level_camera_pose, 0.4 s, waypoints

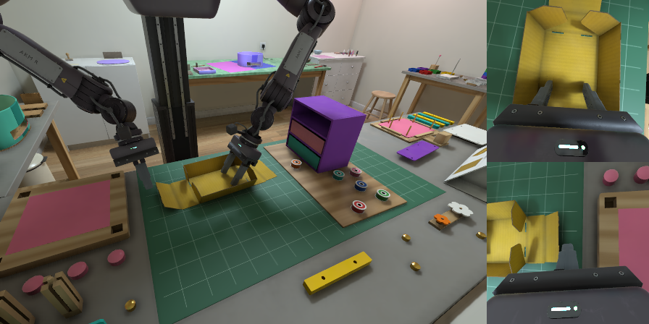R -247 412 479, 33 86 -38, -84 9 -53, 0. L -23 438 568, -44 86 -26, -50 0 87, 60. Base. Camera 455, 3 56 83, 100 -5 0
R438603370533586462416509447000 L494610392456586474450500587060 B500500500

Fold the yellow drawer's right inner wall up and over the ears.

R444607370551582476426528439000 L494611392457586474450500586060
